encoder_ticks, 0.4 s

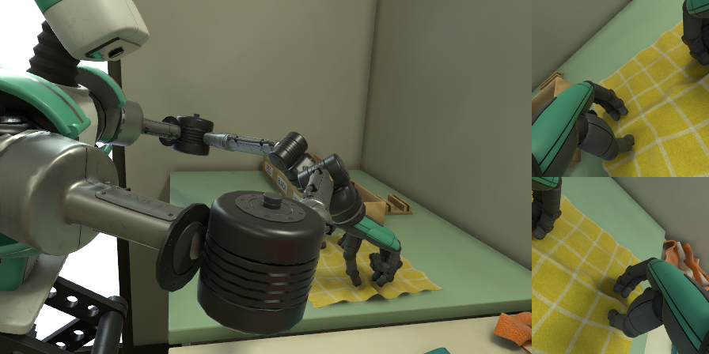R joints 95 37 -87 103 47 -73 69, 598 -64 14, 0 0 -100, 100 5 0, 26, tips 15 28 123, 23 69 124, 6 69 124, -10 41 65, -21 39 58. L joints 86 39 -77 106 42 -79 68, 594 92 15, 1 0 -100, -100 -4 -1, 30, tips 15 -24 124, 24 -70 126, 6 -69 125, -10 -40 66, -21 -39 59. Torso joints 139. Base. Camera 261 -688 377, 22 94 -26, 98 -21 4
3129,2465,1059,3215,2581,1218,2831,26,15,28,123,23,69,124,6,69,124,-10,41,65,-21,39,58,3029,2497,1175,3249,2523,1144,2822,30,15,-24,124,24,-70,126,6,-69,125,-10,-40,66,-21,-39,59,139,0,0,2048

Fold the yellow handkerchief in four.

3126,2466,1056,3216,2576,1220,2833,2,17,44,120,23,60,123,6,60,122,-10,41,60,-21,39,55,3026,2498,1171,3249,2519,1146,2824,4,16,-43,120,22,-60,124,6,-62,123,-10,-40,61,-21,-40,56,139,0,0,2048
